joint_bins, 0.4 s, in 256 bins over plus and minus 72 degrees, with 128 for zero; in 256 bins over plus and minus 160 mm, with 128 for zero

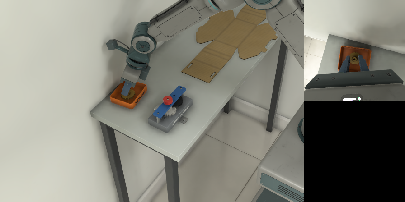R joints -16 32 9 95 -9 32 7, 627 234 36, 33 14 -93, 38 -93 0, 27. Torso joints 371. Camera -96 917 961, 48 -52 -71, -79 -61 -8

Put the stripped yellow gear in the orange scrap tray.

129 123 129 125 129 136 127 155 128
